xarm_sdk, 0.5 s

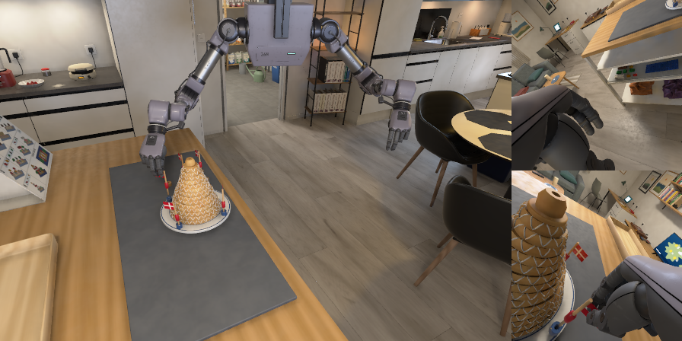R 543 -502 1004, 4 -1 -100, 98 -19 4, 0, tips 15 42 124, 21 55 125, 5 52 125, -12 43 56, -28 40 51. L 470 399 1035, 0 0 -100, -91 42 0, 42, tips 15 -19 124, 23 -76 125, 5 -75 125, -11 -40 66, -27 -38 59. Base. Camera 1496 -276 1583, -84 10 -53, 12 99 1
right.set_servo_cartesian([542.6, -501.7, 1003.8, 177.5, 0.2, 79.2])
right.set_gripper_position(0)
right.move_thumb(14.8, 42.5, 124.1)
right.move_index(21.2, 55.5, 125.2)
right.move_middle(5.0, 52.0, 125.2)
right.move_ring(-11.8, 42.6, 55.6)
right.move_little(-27.6, 39.5, 51.5)
left.set_servo_cartesian([469.9, 399.3, 1034.9, 179.9, -0.1, -115.1])
left.set_gripper_position(372)
left.move_thumb(14.9, -18.5, 124.2)
left.move_index(23.1, -75.7, 125.1)
left.move_middle(5.0, -75.3, 125.1)
left.move_ring(-11.3, -40.4, 65.8)
left.move_little(-27.1, -37.7, 59.1)
base.move(0.0, 0.0, 0.0)

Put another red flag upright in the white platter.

right.set_servo_cartesian([541.7, -501.9, 1000.2, 176.9, 0.1, 79.0])
right.move_thumb(15.8, 53.9, 119.7)
right.move_index(21.2, 50.3, 123.5)
right.move_middle(5.0, 46.3, 122.4)
right.move_ring(-11.6, 42.7, 55.6)
right.move_little(-27.4, 39.6, 51.4)
left.set_servo_cartesian([469.5, 399.3, 1034.7, 179.9, -0.1, -115.1])
left.set_gripper_position(371)
left.move_thumb(15.0, -18.4, 124.2)
left.move_index(23.5, -75.7, 125.1)
left.move_middle(5.0, -74.5, 125.1)
left.move_ring(-11.4, -40.4, 65.9)
left.move_little(-27.3, -37.5, 58.4)
base.move(-0.1, -0.1, 0.0)
